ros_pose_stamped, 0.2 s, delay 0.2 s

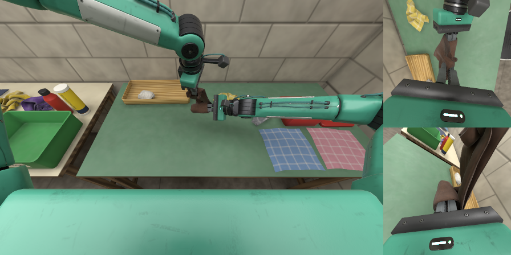R 564 -42 213, 34 88 -34, 72 0 70, 4. L 537 -13 337, 29 -10 -95, -91 30 -30, 7. Base. Head 0 54. Camera 128 -1 661, 58 0 -81, 0 -100 0
right_pose: {position: {x: 0.5645, y: -0.0420, z: 0.2130}, orientation: {x: -0.429, y: -0.698, z: -0.564, w: 0.104}}
right_gripper: {position: 0.0041}
left_pose: {position: {x: 0.5374, y: -0.0132, z: 0.3368}, orientation: {x: -0.579, y: 0.801, z: -0.124, w: 0.088}}
left_gripper: {position: 0.0067}
base: {forward: 0.0000, left: 0.0000, turn_left: 0.000}
head: {pan: 0.002, tilt: 0.948}

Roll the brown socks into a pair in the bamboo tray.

right_pose: {position: {x: 0.5645, y: -0.0417, z: 0.2130}, orientation: {x: -0.473, y: -0.669, z: -0.557, w: 0.137}}
right_gripper: {position: 0.0000}
left_pose: {position: {x: 0.5385, y: -0.0109, z: 0.3340}, orientation: {x: -0.581, y: 0.800, z: -0.132, w: 0.078}}
left_gripper: {position: 0.0050}
base: {forward: 0.0000, left: 0.0002, turn_left: 0.000}
